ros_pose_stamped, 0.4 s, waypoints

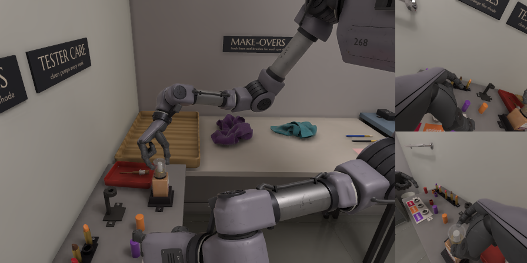R 545 -299 138, -9 52 -85, 100 8 -6, 25, tips 13 16 124, 22 66 126, 5 45 63, -12 43 55, -28 40 51. L 618 -21 146, -12 -81 -57, -99 15 0, 46, tips 15 -4 124, 24 -88 126, 5 -43 74, -11 -40 66, -27 -38 59. Base. Camera 708 368 574, -37 -82 -43, -91 40 2
right_pose: {position: {x: 0.5445, y: -0.2990, z: 0.1381}, orientation: {x: -0.660, y: -0.700, z: -0.162, w: 0.220}}
right_gripper: {position: 0.0249}
right_thumb: {thumb_x: 0.0134, thumb_y: 0.0156, thumb_z: 0.1244}
right_index: {index_x: 0.0222, index_y: 0.0662, index_z: 0.1259}
right_middle: {middle_x: 0.0050, middle_y: 0.0446, middle_z: 0.0629}
right_ring: {ring_x: -0.0118, ring_y: 0.0431, ring_z: 0.0553}
right_little: {little_x: -0.0277, little_y: 0.0398, little_z: 0.0508}
left_pose: {position: {x: 0.6179, y: -0.0207, z: 0.1457}, orientation: {x: 0.580, y: -0.672, z: 0.301, w: 0.350}}
left_gripper: {position: 0.0465}
left_thumb: {thumb_x: 0.0146, thumb_y: -0.0042, thumb_z: 0.1243}
left_index: {index_x: 0.0242, index_y: -0.0881, index_z: 0.1256}
left_middle: {middle_x: 0.0050, middle_y: -0.0432, middle_z: 0.0739}
left_ring: {ring_x: -0.0113, ring_y: -0.0400, ring_z: 0.0659}
left_little: {little_x: -0.0271, little_y: -0.0377, little_z: 0.0591}
base: {forward: 0.0000, left: 0.0000, turn_left: 0.000}

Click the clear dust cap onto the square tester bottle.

right_pose: {position: {x: 0.5445, y: -0.3055, z: 0.1581}, orientation: {x: -0.660, y: -0.700, z: -0.161, w: 0.220}}
right_gripper: {position: 0.0386}
right_thumb: {thumb_x: 0.0146, thumb_y: 0.0081, thumb_z: 0.1242}
right_index: {index_x: 0.0234, index_y: 0.0827, index_z: 0.1256}
right_middle: {middle_x: 0.0050, middle_y: 0.0422, middle_z: 0.0706}
right_ring: {ring_x: -0.0118, ring_y: 0.0408, ring_z: 0.0630}
right_little: {little_x: -0.0277, little_y: 0.0388, little_z: 0.0548}
left_pose: {position: {x: 0.6176, y: -0.0207, z: 0.1455}, orientation: {x: 0.580, y: -0.671, z: 0.301, w: 0.350}}
left_gripper: {position: 0.0468}
left_thumb: {thumb_x: 0.0147, thumb_y: -0.0043, thumb_z: 0.1243}
left_index: {index_x: 0.0244, index_y: -0.0882, index_z: 0.1256}
left_middle: {middle_x: 0.0050, middle_y: -0.0432, middle_z: 0.0732}
left_ring: {ring_x: -0.0114, ring_y: -0.0400, ring_z: 0.0660}
left_little: {little_x: -0.0273, little_y: -0.0376, little_z: 0.0592}
base: {forward: 0.0000, left: -0.0001, turn_left: 0.000}
